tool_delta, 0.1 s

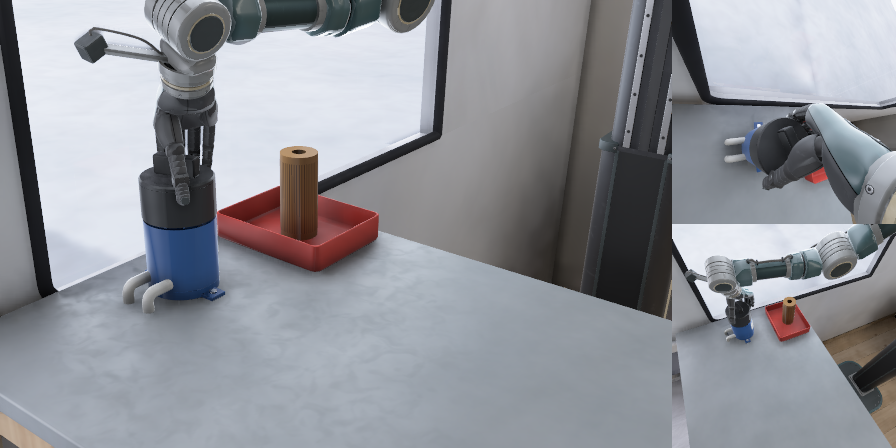R -188 347 903, 6 97 -22, -30 23 93, 91, tips 15 -8 124, 21 98 126, 4 97 125, -13 92 121, -28 93 108. Base. Camera 1298, 1 40 92, 100 -2 0

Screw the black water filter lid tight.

R497500503500509549485t500538502i499477501m500482499r500499500l500500500 B500500500
